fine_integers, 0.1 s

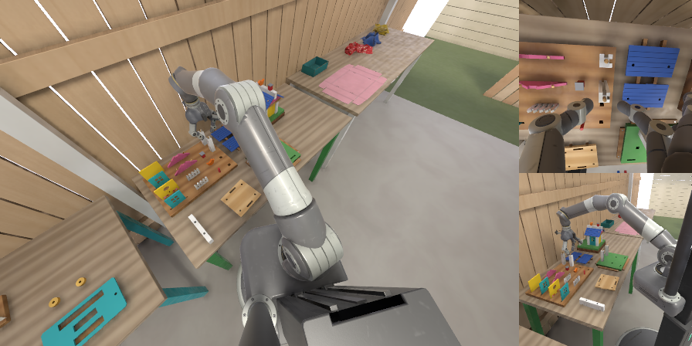R 715 282 163, 3 -6 -100, 56 -83 7, 41, tips 0 -33 176, 30 125 157, 0 31 178, -30 125 157. Base. Camera 8 143 812, 53 -11 -84, -20 -98 0
71478,28247,16264,29425,8941,246,4080,0,-3332,17595,3034,12470,15666,0,3077,17804,-3034,12453,15689,0,0,0

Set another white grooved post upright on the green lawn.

71464,28216,15641,29458,8964,303,4078,0,-3344,17589,3034,12477,15658,0,3010,17803,-3034,12460,15681,-1,0,2
